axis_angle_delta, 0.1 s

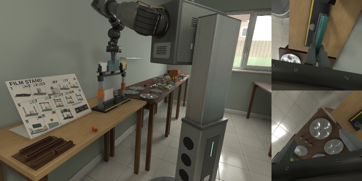R 543 -249 370, 0 0 -100, 0 100 0, 110. L 595 181 354, 0 1 -100, 84 54 1, 8. Camera -523 672 417, 82 -52 -23, -53 -85 4

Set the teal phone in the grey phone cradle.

right position: 0.0 0.0 0.0
left position: 0.0 0.0 -0.5; gripper: 0.0
